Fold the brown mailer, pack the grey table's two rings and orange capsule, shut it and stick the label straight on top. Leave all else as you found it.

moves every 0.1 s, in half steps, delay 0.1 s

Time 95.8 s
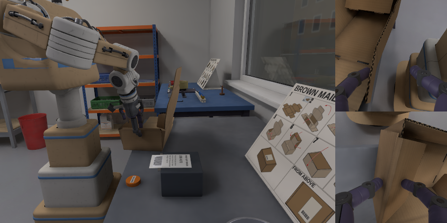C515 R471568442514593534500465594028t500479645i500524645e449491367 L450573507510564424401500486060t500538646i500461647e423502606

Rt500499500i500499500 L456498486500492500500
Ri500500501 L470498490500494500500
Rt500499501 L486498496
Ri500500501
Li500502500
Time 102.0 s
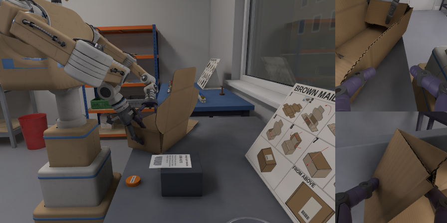C515 R473577445544588515509479597055t500474645i500546648e451502381 L473575508498547412400499502055t500538646i500467647e436505595

R485498498495482504500 L483454528512502497500i500481499
R487492498496482501500t500527491 L505432532514504498500
R489486499502486499500 L531438514515506500500i500493499
R493480498506488498500 L551458483515504500500i500496499
R496480495510492497500 L549490463513504500500i500511500
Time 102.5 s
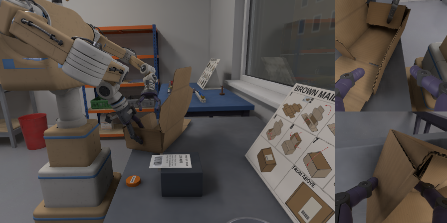C515 R471575445542589519505477597046t500473647i500536648e450501378 L473564514498556417400500503074t500538646i500447646e435496602

R498478494514496498500 L535516463512502499500i500514501
R496480495514498498500t500526489 L513540473510500499500i500512501
R495478497514498498500 L497552484508500500500
R498486499510498497500t500523490i500466484 L494536493
Rt500521490
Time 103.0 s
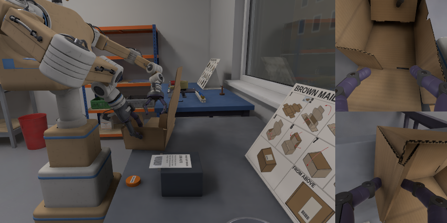C515 R471570444543585531502465594027t500478646i500522645e444499367 L481570507496563423400500505061t500538646i500460647e444499592

Rt500521491i500467485 Li500501500
Rt500520491
Rt500519492i500468486
hold
Rt500518492i500469486 L498498499
Ri500470487 L498500499
R498494501502502499500t500518492i500471487 L496506499
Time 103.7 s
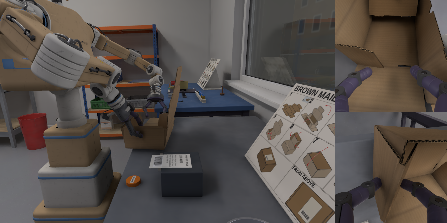C515 R471570444543584533501463593027t500477646i500521646e442500365 L481572506496564423400500505060t500538646i500462647e444499591

R498492501t500518493i500472488 L492508502
R498492501t500517493 L487504506
R496496501i500473489 L479498508502498499500
Rt500516494i500474489 L471496508502496499500
R494498500t500516494 L462498507500494500500
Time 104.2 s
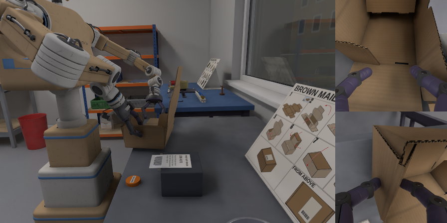C515 R471569444544584533502463593027t500477645i500521646e442499365 L478573507497564424400500504060t500538646i500462647e442500593

R492496500i500476490 L455498503500492500500
R492498500t500515495 L451498502500492500500
R492498500i500477491 L442498502500492500500
R491498498t500514495i500478491 L439498499498490501500
R491498498i500480492 L441498497498490499500t500501500
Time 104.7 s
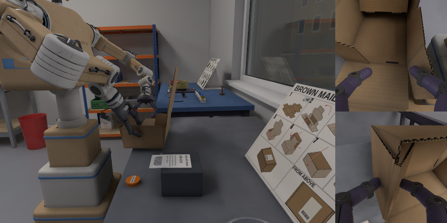C515 R469569444544584533502463593027t500477645i500520645e442500365 L466573509502565424400500497060t500538646i500462647e433501600

R491498498i500481492 L440498495499490498500
R491498498t500513495i500483493 L441498492500490500500
R492498500t500513496i500484494 L441498492500490500500
R492498500t500512496i500485495 L445498491500490500500e474504512
Ri500487496 L449498488500490500500e478504509
